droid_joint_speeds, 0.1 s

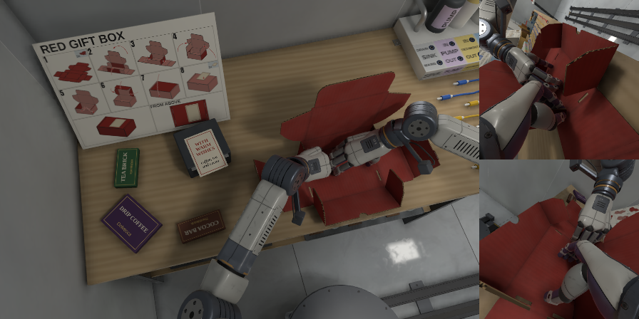R joints 48 29 -64 86 81 -63 -49, 510 -36 16, 1 1 -100, -2 100 1, 81, tips 16 -2 124, 20 92 125, 4 95 125, -13 95 121, -28 95 107. L joints 31 33 -45 100 61 -60 -57, 527 86 24, 36 0 -93, 0 100 0, 0, tips 14 -39 124, 20 -52 125, 3 -51 125, -12 -50 121, -29 -49 110. Torso joints 677. Base. Camera 251 338 921, 36 -9 -93, -23 -97 0

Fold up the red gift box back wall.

[0.00, 0.00, 0.00, 0.00, 0.00, 0.00, 0.00, 0.18, 0.000, 0.000, 0.000, 0.000, 0.000, 0.000, 0.000, 0.000, 0.000, 0.000, 0.000, 0.000, 0.000, 0.000, 0.000, -0.07, 0.00, -0.03, -0.06, -0.02, 0.10, -0.07, 1.00, 0.000, -0.020, -0.020, 0.000, 0.010, -0.010, 0.010, 0.010, -0.010, 0.000, 0.000, 0.000, 0.000, 0.000, 0.000, 0.000, 0.000, 0.000, 0.00]
